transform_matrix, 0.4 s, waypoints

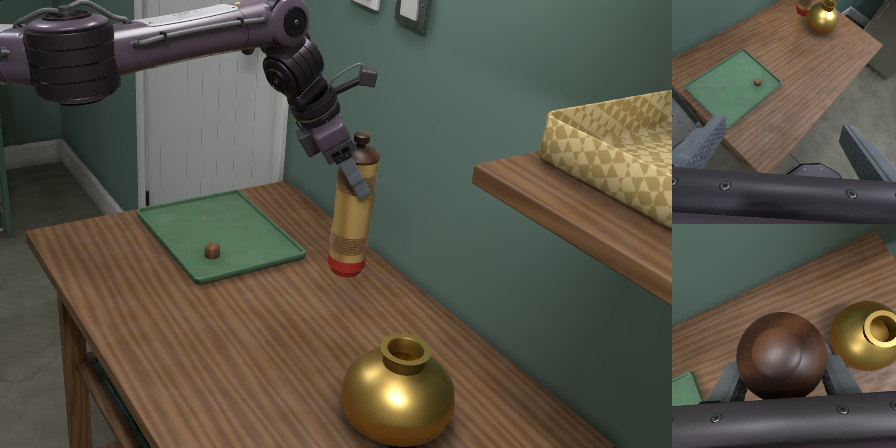R 574 -614 307, 43 -31 -85, -60 -80 -1, 58. L 417 26 468, 20 -70 -68, -91 -39 13, 110. Base. Camera -323 -1287 837, 69 54 -48, 65 -75 10
right matrix: 0.676 -0.602 0.425 0.574 -0.513 -0.799 -0.315 -0.614 0.529 -0.006 -0.849 0.307; gripper: 0.058
left matrix: 0.355 -0.913 0.200 0.417 -0.595 -0.386 -0.705 0.026 0.721 0.131 -0.681 0.468; gripper: 0.110
base: 0.000 0.000 0.000

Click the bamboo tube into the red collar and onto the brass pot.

right matrix: 0.621 -0.683 0.384 0.537 -0.581 -0.730 -0.359 -0.702 0.526 0.000 -0.850 0.327; gripper: 0.048
left matrix: 0.356 -0.913 0.199 0.417 -0.595 -0.386 -0.705 0.026 0.720 0.132 -0.681 0.468
